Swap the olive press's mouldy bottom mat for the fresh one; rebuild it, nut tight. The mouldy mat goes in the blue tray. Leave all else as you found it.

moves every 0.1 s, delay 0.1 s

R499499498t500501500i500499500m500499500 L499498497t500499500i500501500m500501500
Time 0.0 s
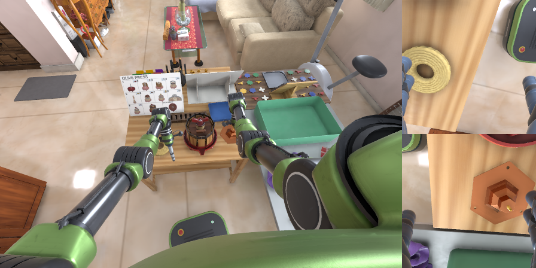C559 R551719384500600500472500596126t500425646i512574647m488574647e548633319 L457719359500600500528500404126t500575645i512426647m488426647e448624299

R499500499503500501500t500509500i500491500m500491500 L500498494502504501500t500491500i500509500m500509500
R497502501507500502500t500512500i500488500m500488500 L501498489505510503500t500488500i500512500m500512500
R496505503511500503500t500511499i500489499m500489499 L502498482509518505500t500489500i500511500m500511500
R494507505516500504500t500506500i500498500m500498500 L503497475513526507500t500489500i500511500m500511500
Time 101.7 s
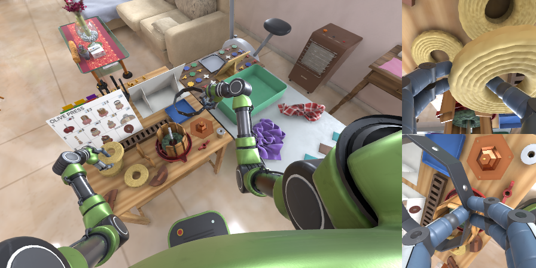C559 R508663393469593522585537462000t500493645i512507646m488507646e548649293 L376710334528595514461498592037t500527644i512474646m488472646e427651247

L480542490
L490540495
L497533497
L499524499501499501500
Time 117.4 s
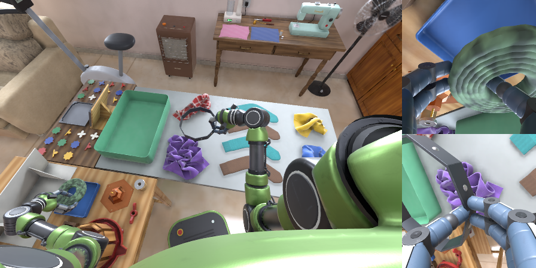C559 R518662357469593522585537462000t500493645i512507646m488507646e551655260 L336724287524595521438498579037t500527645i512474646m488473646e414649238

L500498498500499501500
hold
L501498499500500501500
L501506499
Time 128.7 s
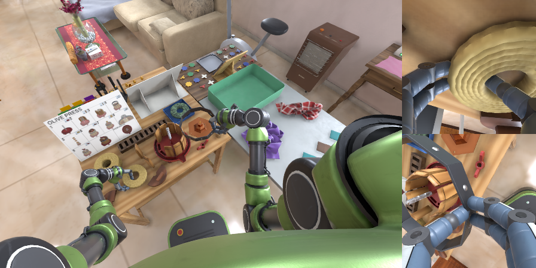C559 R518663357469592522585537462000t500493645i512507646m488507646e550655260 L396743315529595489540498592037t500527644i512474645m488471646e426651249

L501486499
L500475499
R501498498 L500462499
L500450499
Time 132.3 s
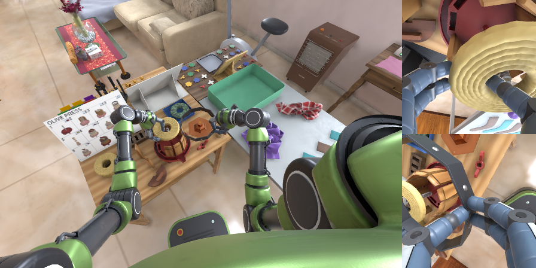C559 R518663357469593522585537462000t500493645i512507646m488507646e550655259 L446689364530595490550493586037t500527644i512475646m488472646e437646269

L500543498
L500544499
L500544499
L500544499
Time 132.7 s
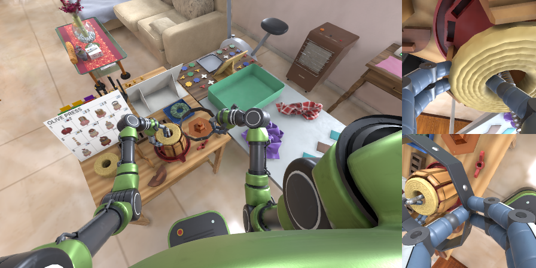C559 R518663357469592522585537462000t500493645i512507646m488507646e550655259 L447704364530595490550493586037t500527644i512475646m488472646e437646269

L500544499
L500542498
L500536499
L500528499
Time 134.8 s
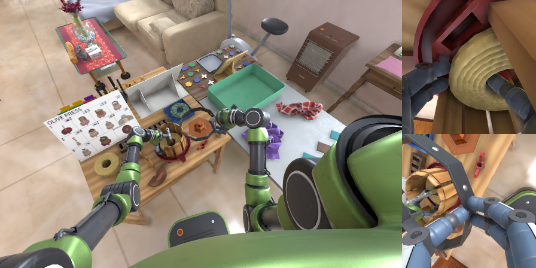C559 R518662357469593522585537462000t500493645i512507646m488507646e550655259 L447727364530595491550493586044t500531644i512471645m488468646e436643274

L499463497t500502501
L497454495500501500500
L495448492
L493444492i500499501
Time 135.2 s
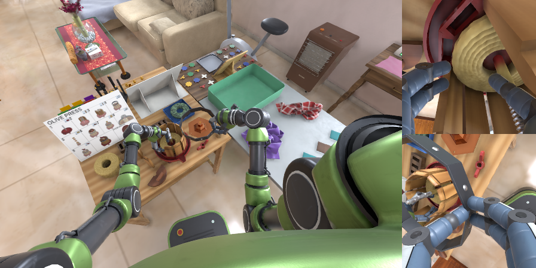C559 R518663357469592522585537462000t500493645i512507646m488507646e550655259 L446717363530595491550493586046t500532645i512471645m488469646e436645270

L491444491t500504500i500494501m500495500
L488449490500499500500i500494501
L483458488499496500500t500504500
L469472483499490500500i500497500
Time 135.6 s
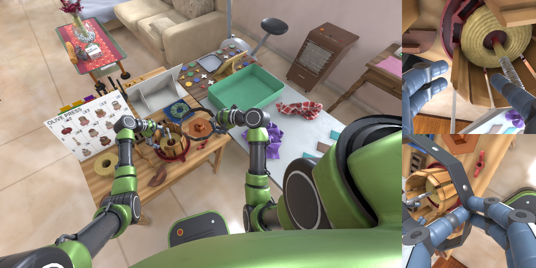C559 R518663357469592522585537462000t500493645i512507646m488507646e550655260 L443699361530595491550492586052t500535645i512467646m488466646e436647266

L455484479499484500500
L443494475499480500500
L437499473499478500500
L435502472499477500500
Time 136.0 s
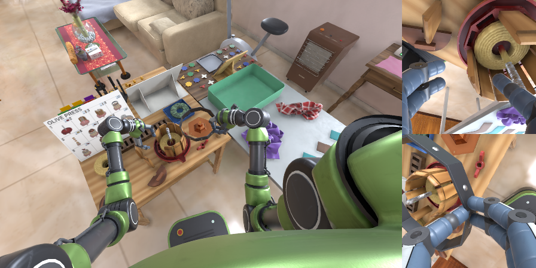C559 R518663357469592522585537462000t500493645i512507646m488507646e550655259 L431692355531595495536493593056t500537645i512464646m488464646e434649260

L434505472499476500500
L436511472498476501500
L438516473498476501500
L441523474499476501500
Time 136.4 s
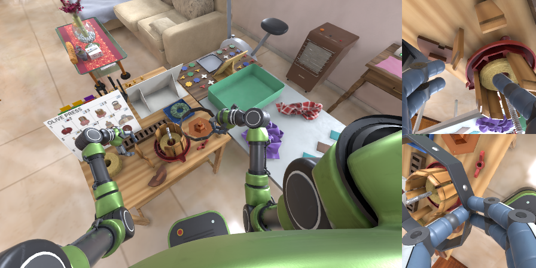C559 R518662357469592522585537462000t500493645i512507646m488507646e551655260 L407694346532595503507494600056t500537645i512464646m488464646e431651252

L443529475499476500500
L444534476499476500500
L445537476499476500500
L446539476499476501500
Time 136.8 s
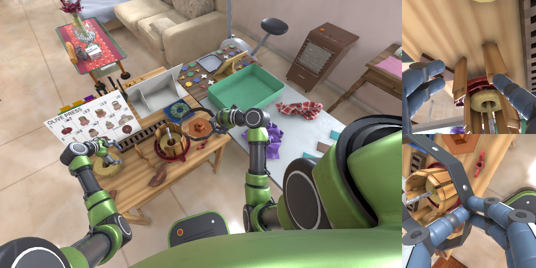C559 R518662357469592522585537462000t500493645i512507646m488507646e550655260 L390702339531595510483496598056t500537645i512464646m488464646e429652249

L447539476499477501500
L452535479499479501500
L459529482499482501500
L473518488499488501500
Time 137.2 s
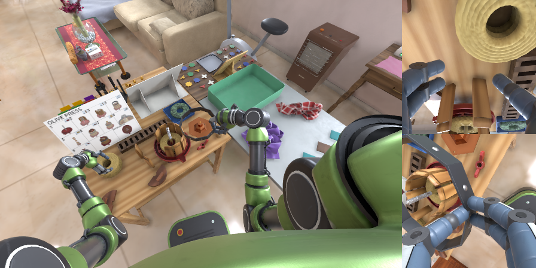C559 R518662357469592522585537462000t500493645i512507646m488507646e551655260 L372715332528595516457497590056t500537645i512464646m488464646e426651247

L487509493
hold
L500500499500499501500
hold
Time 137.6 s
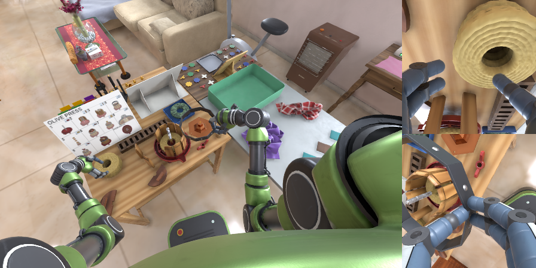C559 R518662357469593522585537462000t500493645i512507646m488507646e551655260 L365720329526595518448498586056t500537645i512464646m488464646e424651248

hold
hold
L501509499
L502519499
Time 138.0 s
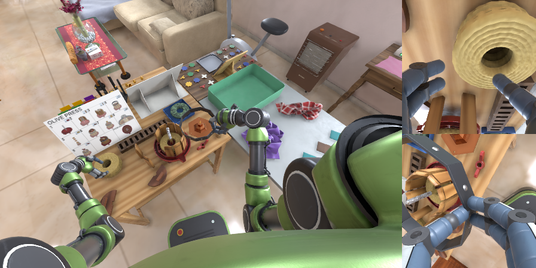C559 R518662357469593522585537462000t500493645i512507646m488507646e551655260 L365720329525595518448497585056t500537645i512464646m488464646e424651248

L502527499
L501527499
L501523499
L501517499t500496500i500504500m500504500
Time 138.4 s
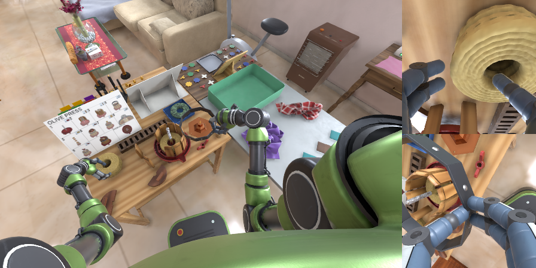C559 R518662357469593522585537462000t500493645i512507646m488507646e551655260 L365728329525595518448498585056t500537645i512464646m488464646e423650249

L501510499t500488500i500512500m500512500
L501505499
Lt500496500i500503500m500503500
Lt500496498i500502499m500504499
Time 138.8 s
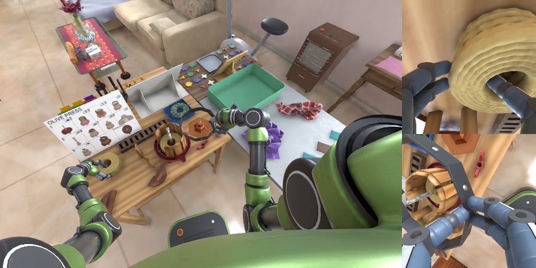C559 R518662357469593522585537462000t500493645i512507646m488507646e551655260 L365732329525595518448497585040t500529645i512472647m488471646e421650250

Lt500486495i500510497m500512497
Lt500477491i500517495m500519495
hold
Lt500477492i500518495m500521494
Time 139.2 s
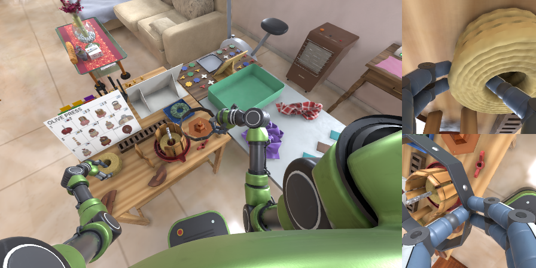C559 R518663357469593522585537462000t500493645i512507646m488507646e551655260 L365732329525595518448498585037t500527644i512473646m488472646e421650250

L500497499
L500493499
L500485499
L501475499
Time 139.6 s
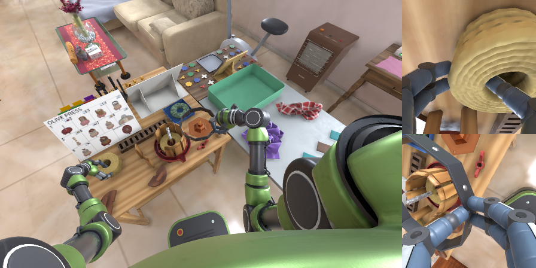C559 R518662357469593522585537462000t500493645i512507646m488507646e551655260 L365731329525595518448498585037t500527644i512473646m488472646e422650250

L505465501501502500500
L512458504501505500500
L522454509501509500500
L533452513501514500500
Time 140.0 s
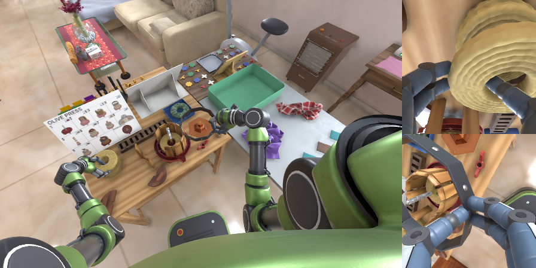C559 R518662357469593522585537462000t500493645i512507646m488507646e551655260 L367721330526595518450497587037t500527644i512473646m488472646e424651248

L540452517501518500500
L544451519501520500500
L546451519501520500500
L546451519501520500500
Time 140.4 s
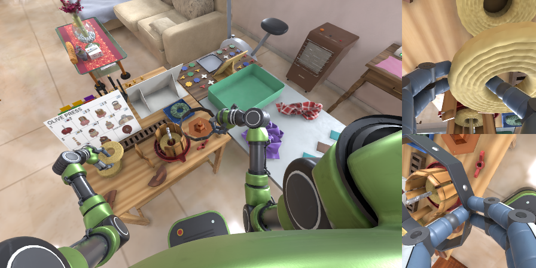C559 R518663357469593522585537462000t500493645i512507646m488507646e551655260 L382703336528595512471497596037t500527644i512473646m488472646e428652248

L546451519502520500500
L547451519502521500500
L549455520502522499500
L551460521501522499500
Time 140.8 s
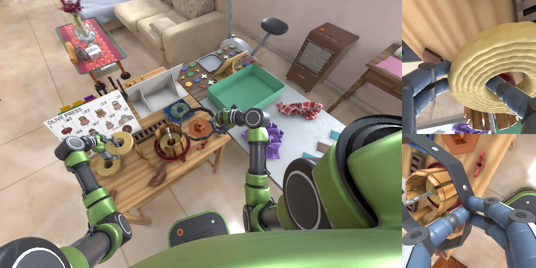C559 R518662357469593522585537462000t500493645i512507646m488507646e551655260 L397688343530595506494495600037t500527644i512473646m488472646e430651251

L554467523501522499500
L558474524501521499500
L561482526501521499500
L563489526501520499500
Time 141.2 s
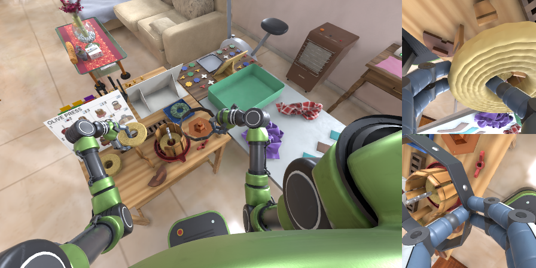C559 R518663357469593522585537462000t500493645i512507646m488507646e551655260 L413679349531595500516495599037t500527644i512473646m488472646e430650256

L563494526502520499500
L563497526502520499500
L559498524502519499500
L553498522501516499500
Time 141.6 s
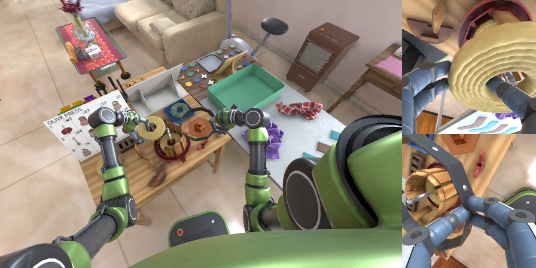C559 R518663357469593522585537462000t500493645i512507646m488507646e550655259 L434678358531595494538494592037t500527644i512473646m488472646e433648264

L540498516501512500500
L523498509501507500500
hold
hold
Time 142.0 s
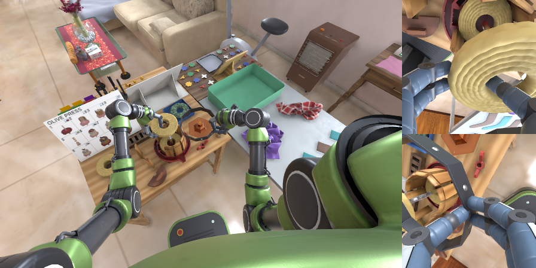C559 R518663357469593522585537462000t500493645i512507646m488507646e550655259 L446678363529595490550494586037t500527644i512473646m488472646e436645270

L500498498501500499500
Ri500483491
hold
L500501499
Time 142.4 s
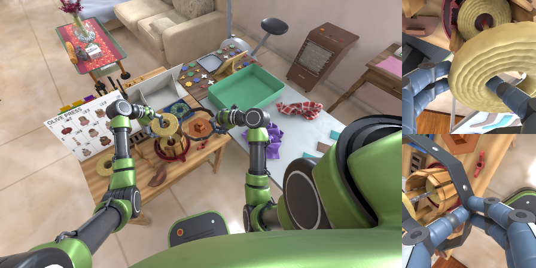C559 R518662357469593522585537462000t500493645i512507646m488507646e550655259 L446678364530595490550493586037t500527644i512473646m488472646e437645271

L500511499
L500524499
L501534498
L501539498
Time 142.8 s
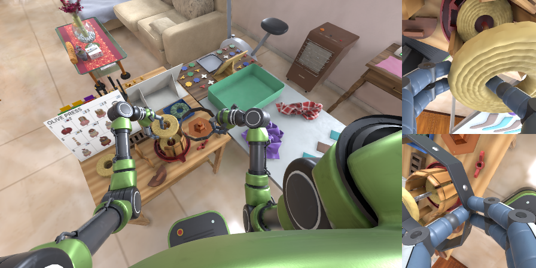C559 R518663357469592522585537462000t500493645i512507646m488507646e550655259 L446683364530595490550493586037t500527644i512473646m488472646e437645270

L501542498
L500543499
L500545499
L500545499
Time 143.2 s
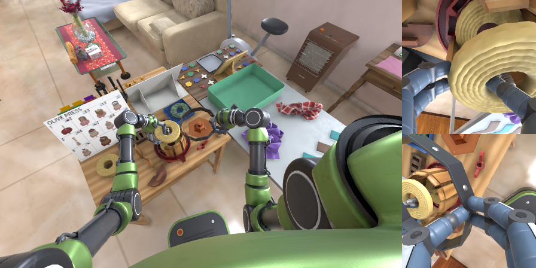C559 R518662357469592522585537462000t500493645i512507646m488507646e550655259 L447697364530595490550493586037t500527644i512473646m488472646e437646269

L500546499
L500545499
L500539499
L500531498
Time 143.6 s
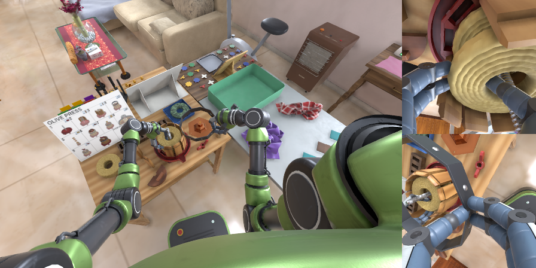C559 R518663357469592522585537462000t500493645i512507646m488507646e550655259 L447713364530595490550493586037t500527644i512473646m488472646e437645270

L500523499
L500518499
L500511498
L500505498
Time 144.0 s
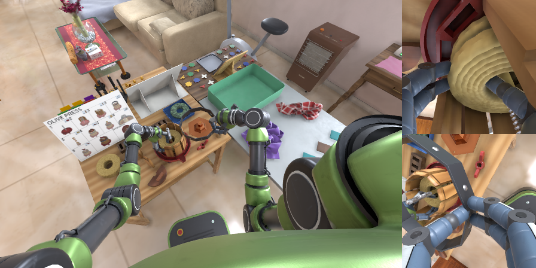C559 R518663357469592522585537462000t500493645i512507646m488507646e550655259 L447721364530595490550493586037t500527644i512473646m488472646e436644272

hold
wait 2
L500499499t500489497i500510498m500511497
Lt500501500i500501500m500501500
Lt500501500i500499500m500499500
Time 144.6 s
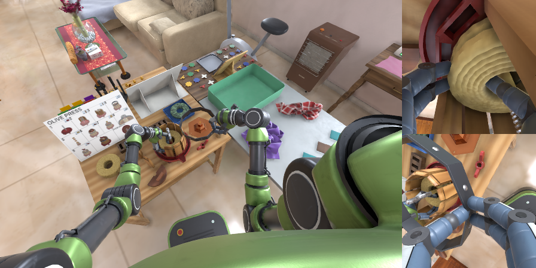C559 R518663357469592522585537462000t500493645i512507646m488507646e550655259 L447722364530595490550493586038t500527644i512473646m488472646e436644273

Lt500502500i500497500m500497500
Li500497500m500497500
hold
Lt500501500
hold
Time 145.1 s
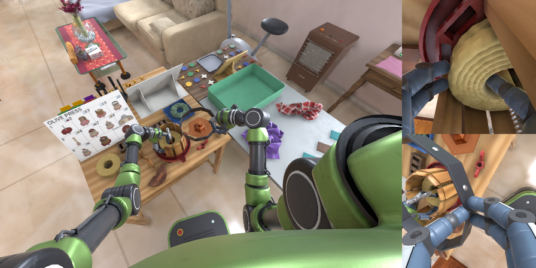C559 R518663357469593522585537462000t500493645i512507646m488507646e550655259 L447722364530595491550493586043t500529644i512470646m488468646e436644273

L501495499t500502500
L501488499t500502499
L501478498
L500469497
L498460495
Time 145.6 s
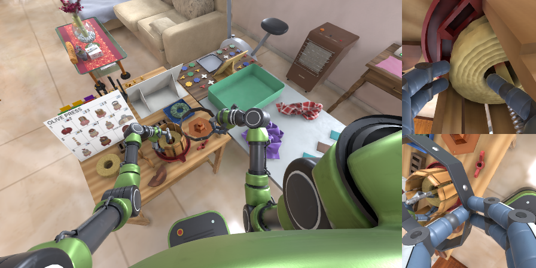C559 R518663357469593522585537462000t500493645i512507646m488507646e551655259 L447717364530595491550493586044t500530643i512470646m488468646e437645271

L495452493
L493448491t500501501
L491446490t500501501i500499500
L485453488499498500500t500505501i500494500m500496500
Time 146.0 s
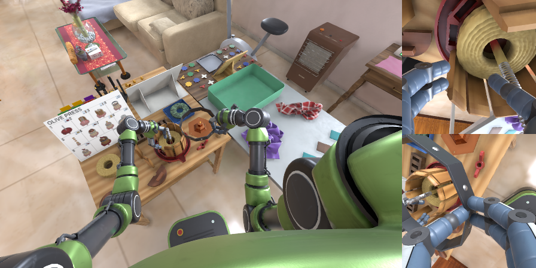C559 R518663357469592522585537462000t500493645i512507646m488507646e550655260 L445703362530595491550492586046t500532644i512470646m488468646e437647267

L476466485499494500500t500505501
L463480482499489500500t500505501
L451491478499484500500m500498501
L442497474499480500500i500499501
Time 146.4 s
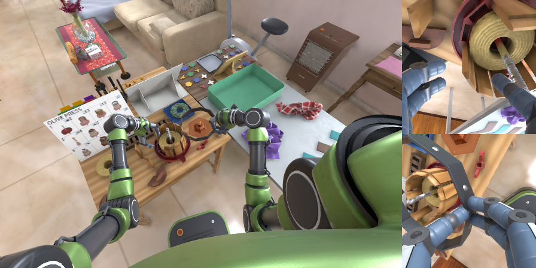C559 R518663357469592522585537462000t500493645i512507646m488507646e550655259 L436692358531595493543493590055t500537645i512464646m488465646e435648263

L437499472499478500500
L436503472499478500500
L436508472499478500500
L438514473499478501500
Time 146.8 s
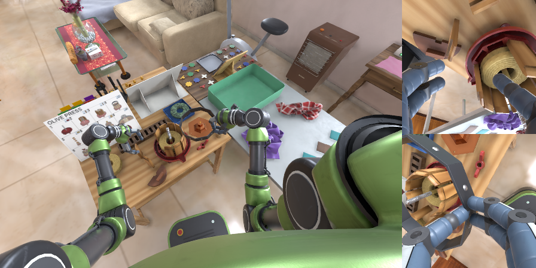C559 R518662357469592522585537462000t500493645i512507646m488507646e550655260 L416692349532595500520494598057t500537645i512463647m488464647e432650256

L441520475499477501500
L445527476499477500500
L447533477499476500500
L449539477499477500500
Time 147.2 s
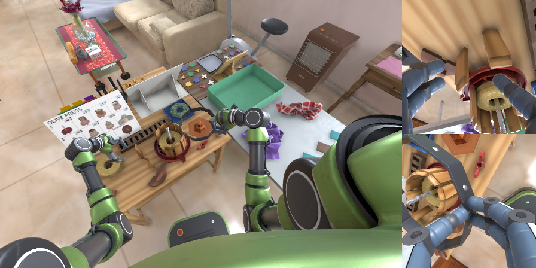C559 R518662357469592522585537462000t500493645i512507646m488507646e550655260 L396699342532595507494495600057t500537645i512463647m488464647e430652250

L450542477499477501500
L450543478499477501500
L450543478499477501500
L453540479499479501500
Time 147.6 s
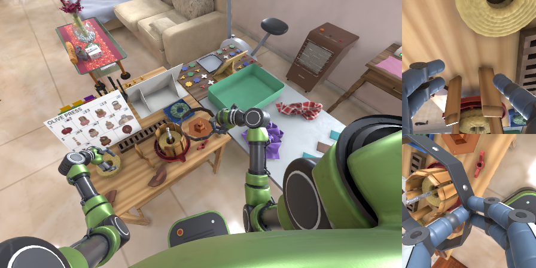C559 R518662357469592522585537462000t500493645i512507646m488507646e551655260 L377715334529595515464496593057t500537645i512463647m488464647e427651248

L459535481499481501500
L469526486499486501500
L483515492
L493506496
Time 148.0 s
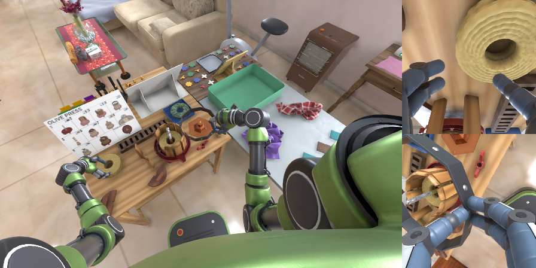C559 R518662357469593522585537462000t500493645i512507646m488507646e551655260 L366725329526595518449497586057t500537645i512463647m488464647e424651248

hold
hold
hold
L501509502500499500500
L501519504
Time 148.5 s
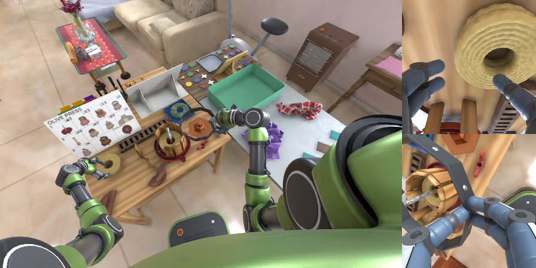C559 R518662357469593522585537462000t500493645i512507646m488507646e551655260 L365726329525595519448497585057t500537645i512463647m488464647e423650248

L501526504
L501527502
L501523501
L500517500t500496501i500504500m500505500
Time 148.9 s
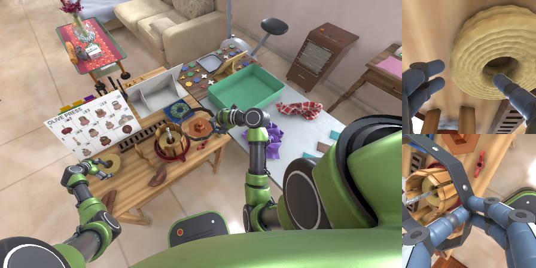C559 R518663357469593522585537462000t500493645i512507646m488507646e551655260 L365733330526595519447498585057t500537645i512463647m488464647e421649251

L501510499t500488501i500512500m500512500
L500505499t500488500i500512500m500513500
Lt500498499i500501499m500501499
Lt500498498i500502498m500504498
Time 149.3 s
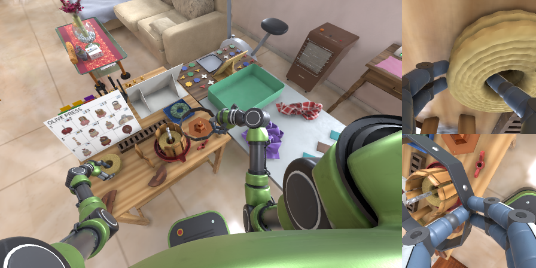C559 R518662357469592522585537462000t500493645i512507646m488507646e551655260 L365738330526595519447498585041t500528646i512471647m488470647e419648253

Lt500488495i500509497m500511496
Lt500478492i500517495m500519495
Lm500519495
Lt500478492i500519495m500522494
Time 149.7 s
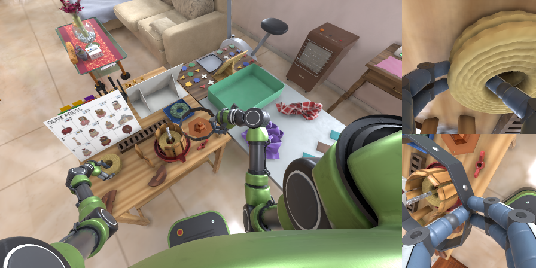C559 R518663357469593522585537462000t500493645i512507646m488507646e551655260 L365738330525595518447498585038t500526644i512473646m488471646e419648253

L501496499
L501493499
L501485499
L501474499
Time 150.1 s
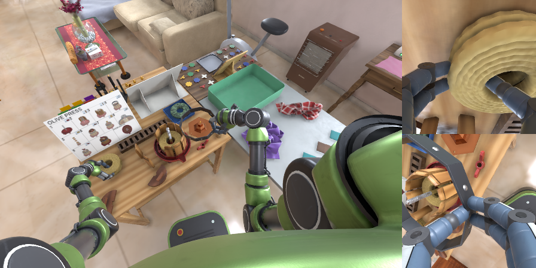C559 R518662357469593522585537462000t500493645i512507646m488507646e551655260 L365737330525595518447498585037t500526644i512473646m488471646e419648253

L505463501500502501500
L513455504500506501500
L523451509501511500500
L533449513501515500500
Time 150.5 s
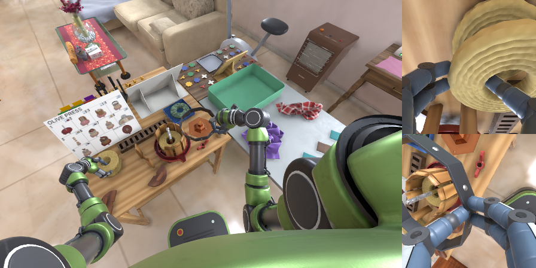C559 R518662357469593522585537462000t500493645i512507646m488507646e551655260 L367726331525595517450497587037t500526644i512473646m488472646e423650250

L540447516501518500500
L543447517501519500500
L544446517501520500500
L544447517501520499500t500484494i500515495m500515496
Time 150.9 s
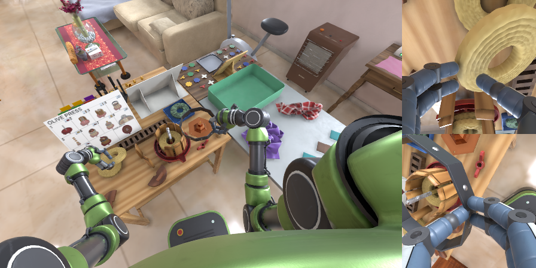C559 R518663357469593522585537462000t500493645i512507646m488507646e551655260 L380709337528595513468496595008t500511639i512485643m488486642e427651248

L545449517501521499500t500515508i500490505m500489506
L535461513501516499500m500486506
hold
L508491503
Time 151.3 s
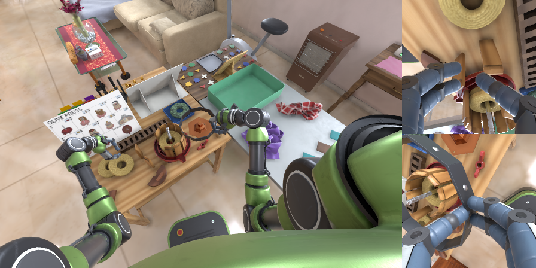C559 R518663357469593522585537462000t500493645i512507646m488507646e550655260 L393693342530595508489495599021t500519644i512481646m488481646e429651250

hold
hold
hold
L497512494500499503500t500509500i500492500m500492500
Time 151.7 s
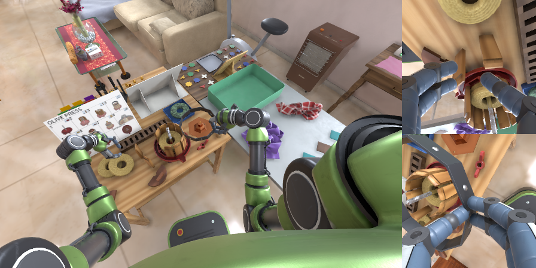C559 R518662357469593522585537462000t500493645i512507646m488507646e551655260 L394692343530595508490495599027t500523645i512478647m488478646e429651251

L493527489500498506500t500515500i500485500m500485500
L489543482500496510500
L486552479500495512500m500492500
L485558476500494513500
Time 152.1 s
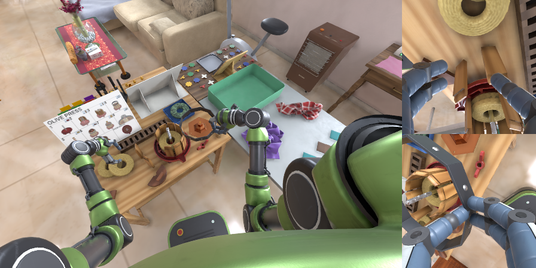C559 R518663357469593522585537462000t500493645i512507646m488507646e550655260 L391702339524597508488495599053t500536646i512465647m488465646e431652248

L484559476499494513500
L485555478499495513500
L488546482500496511500
L492530487500497508500
